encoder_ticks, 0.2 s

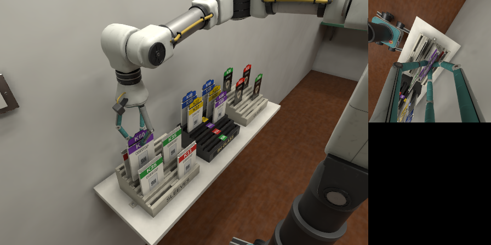R joints 87 4 -100 97 85 -81 93, 489 153 249, 1 -1 -100, 100 0 1, 2, tips 0 -11 199, 3 4 199, -5 4 199. Torso joints 476. Base. Camera 65 448 698, 51 -61 -60, -76 -65 0
3042,2098,913,3155,3019,1127,3111,2,0,-11,199,3,4,199,-5,4,199,476,0,0,2048

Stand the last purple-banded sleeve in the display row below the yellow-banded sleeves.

3108,2107,969,3169,3099,1072,3105,5,0,3,194,-10,-7,192,8,-5,192,474,0,0,2048
